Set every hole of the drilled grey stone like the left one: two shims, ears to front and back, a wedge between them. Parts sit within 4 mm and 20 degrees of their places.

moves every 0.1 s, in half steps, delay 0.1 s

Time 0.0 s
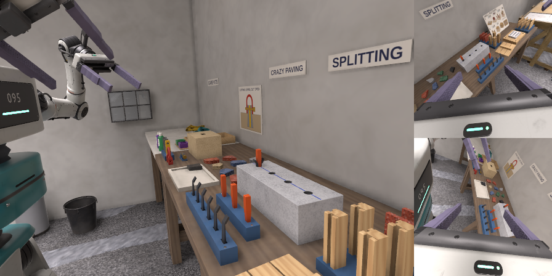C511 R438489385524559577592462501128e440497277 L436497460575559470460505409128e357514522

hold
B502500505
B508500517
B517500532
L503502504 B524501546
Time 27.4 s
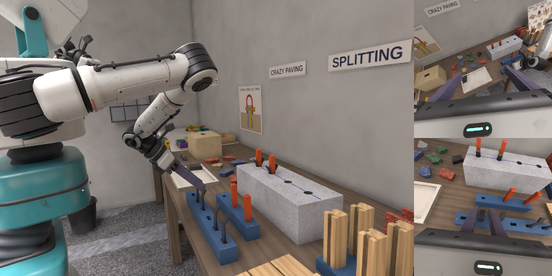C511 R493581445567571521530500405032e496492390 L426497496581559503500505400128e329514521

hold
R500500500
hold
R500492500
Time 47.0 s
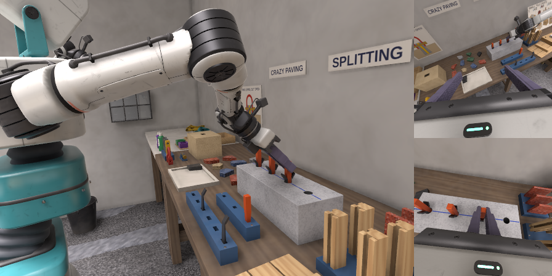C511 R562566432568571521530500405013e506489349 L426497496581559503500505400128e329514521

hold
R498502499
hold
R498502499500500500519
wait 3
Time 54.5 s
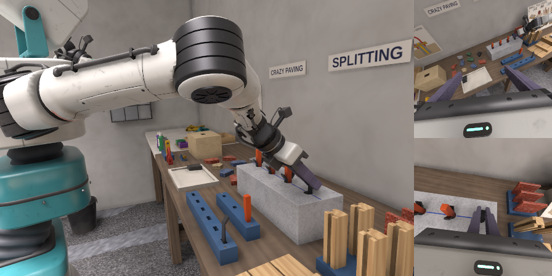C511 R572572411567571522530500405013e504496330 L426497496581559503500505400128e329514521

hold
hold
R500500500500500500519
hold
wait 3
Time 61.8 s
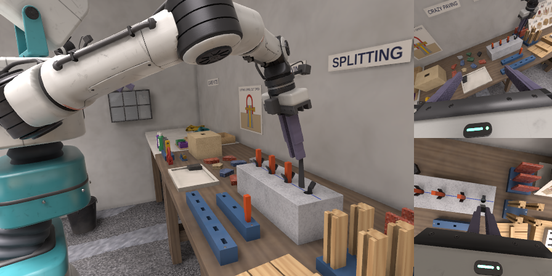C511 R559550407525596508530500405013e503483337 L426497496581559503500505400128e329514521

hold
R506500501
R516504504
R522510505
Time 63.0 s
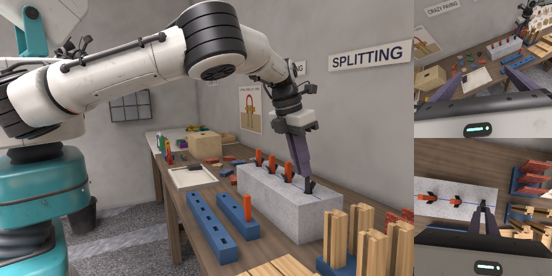C511 R563564408525597508530500405013e505488341 L426498496581559503500505400128e329514521

R498536499
R500520500
hold
hold
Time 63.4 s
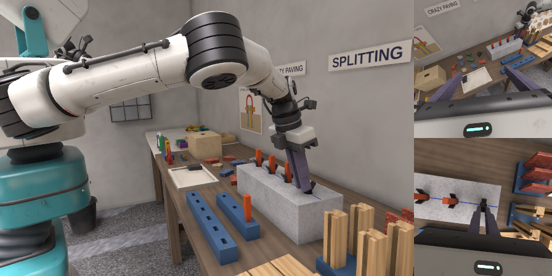C511 R563572408525597508531500405013e506492341 L426497496581559503500505400128e329514521

hold
R500502500500500500519
hold
hold
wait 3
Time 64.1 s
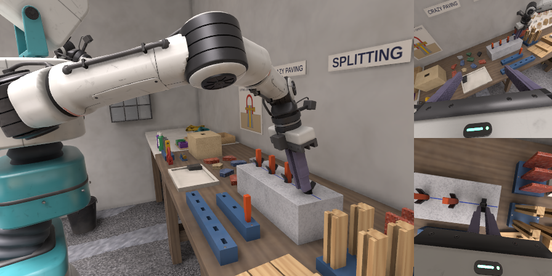C511 R563572408525596508531500405013e506492341 L426497496581559503500505400128e329514521

R502500501
hold
R497494498
R490484497
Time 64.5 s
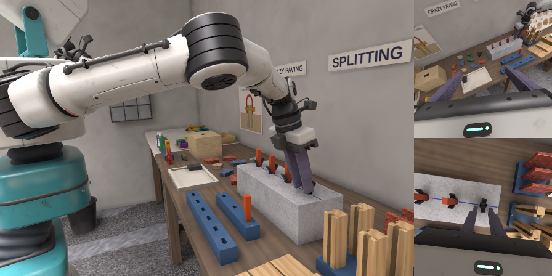C511 R563573408525596508531500405032e506492341 L426497496581559503500505400128e329514521

R475472495502500497500
R455464495503500490500
R436470496505500482500
R422484500509500471500
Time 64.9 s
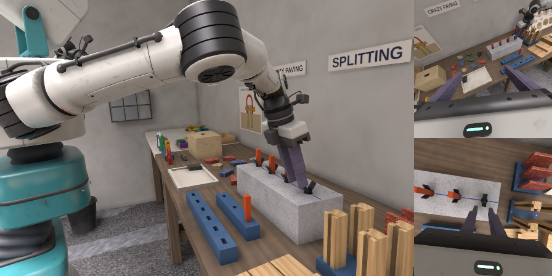C511 R557567407529595509531500405032e504489335 L426497496581559503500505400128e329514521

R414500502511500465500
R410510505511500463500
R415520505511500463500
R429536504511500467500
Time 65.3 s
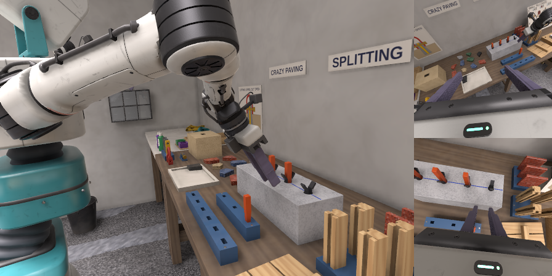C511 R539566408552584516530499405032e501488325 L426497496581559503500505400128e329514521

R448546508510500474500
R472550505
R489548503502500497500e510536515
R500538500e505530503
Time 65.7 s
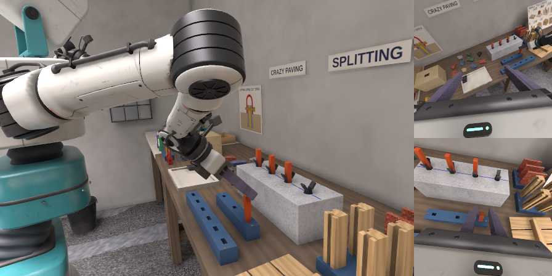C511 R527575409567571521530500405032e504495330 L426497496581559503500505400128e329514521

R500524500
R500512500
hold
hold
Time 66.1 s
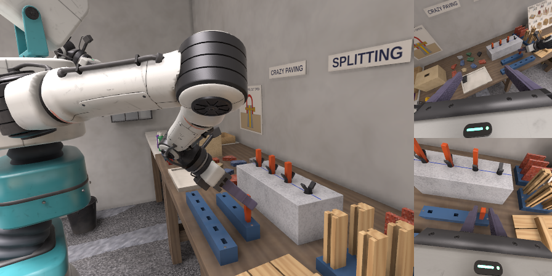C511 R527581409568570522530500405032e505500331 L426497496581559503500505400128e329514521

R500500500500500500477
hold
hold
hold
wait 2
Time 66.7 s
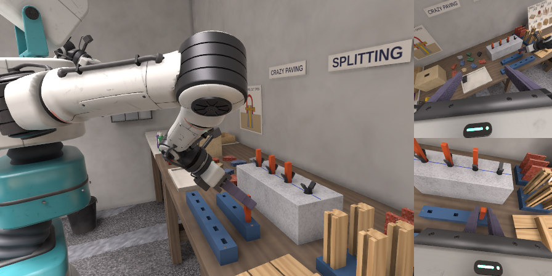C511 R527581409568570522530500405014e505500331 L426497496581559503500505400128e329514521

hold
R500490500500500500495
R500478500
R500460500
R500442500
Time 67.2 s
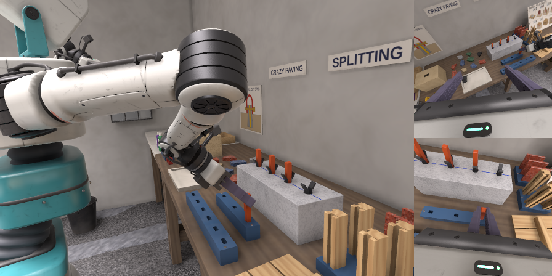C511 R527579409567571521530500405013e504499330 L426497496581559503500505400128e329514521

R504434500
R510430503e490464481
R517418503e486458481
R527400506e483458477
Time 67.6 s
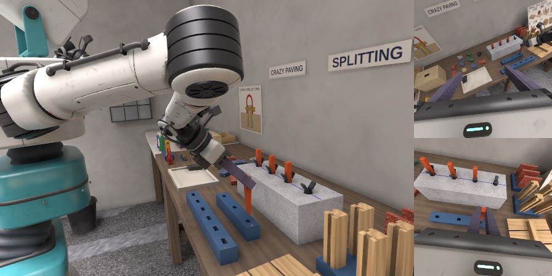C511 R528565409567571522530500405013e502493326 L426497496581559503500505400128e329514521

R548404504e482468474
R574418502e485478478
R598448500e492492486
R613478499e499500497
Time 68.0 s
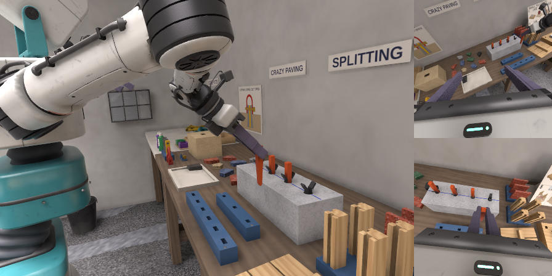C511 R539545409567571521530500405013e498486321 L426497496581559503500505400128e329514521

R607500500
R593508501
R567510503
R539510504
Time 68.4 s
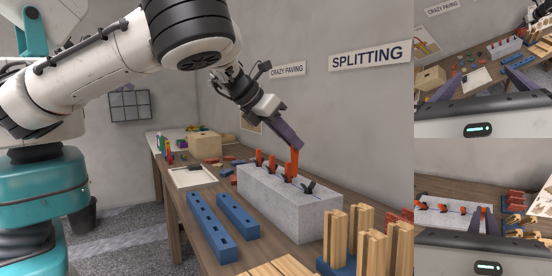C511 R562543409567571521530500405013e499486322 L426497496581559503500505400128e329514521

R520508502
hold
R500502500
hold
